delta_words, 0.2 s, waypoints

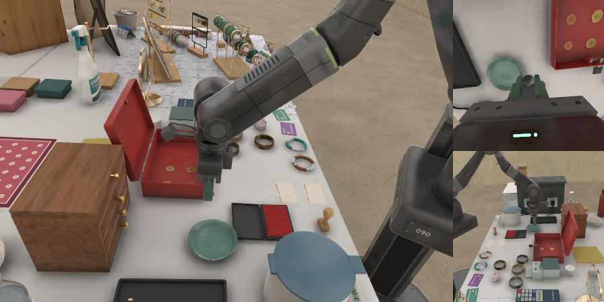R -1 490 515, 0 100 0, 0 0 100, 24. Camera 1347, 5 59 81, 100 -8 0

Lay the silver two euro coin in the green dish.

R right 12 down 6 near 47 tipaway 0 close 22
